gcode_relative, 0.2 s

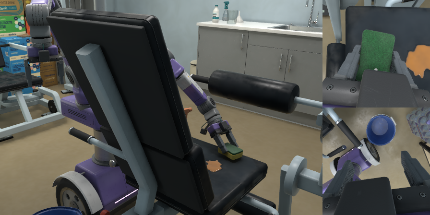R 247 -473 948, 1 0 -100, -40 -92 0, 94. L 653 144 600, 71 -16 -68, -22 -97 0, 59. Camera 1269 -1045 1257, -61 71 -34, 76 66 2

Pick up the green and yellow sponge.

T2 G91 G1 X5.7 Y-8.3 Z8.6 A0.1 B-0.1 C-7.6 S57.5
